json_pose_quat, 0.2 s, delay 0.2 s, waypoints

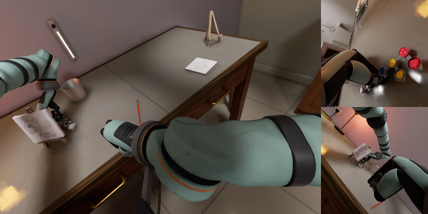R 406 254 102, 9 52 -85, 14 84 53, 0, tips 18 37 68, 15 40 104, 5 37 62. L 449 607 18, 1 -17 -99, 100 4 0, 0, tips 12 -32 105, 14 -43 105, 5 -37 58. Camera 310 45 365, 58 43 -69, 42 -89 -20
{"right": {"position": [0.406, 0.254, 0.102], "rotation": [0.025, 0.081, 0.958, 0.275], "gripper": 0.000, "thumb": [0.018, 0.037, 0.068], "index": [0.015, 0.040, 0.104], "middle": [0.005, 0.037, 0.062]}, "left": {"position": [0.449, 0.607, 0.018], "rotation": [0.061, 0.690, 0.719, -0.059], "gripper": 0.000, "thumb": [0.012, -0.032, 0.105], "index": [0.014, -0.043, 0.105], "middle": [0.005, -0.037, 0.058]}}

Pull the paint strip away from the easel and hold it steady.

{"right": {"thumb": [0.019, 0.037, 0.068], "index": [0.014, 0.039, 0.105], "middle": [0.005, 0.036, 0.062]}, "left": {"position": [0.478, 0.597, 0.020], "rotation": [0.024, 0.681, 0.732, -0.020], "gripper": 0.001, "thumb": [0.014, -0.040, 0.103], "index": [0.015, -0.041, 0.104]}}
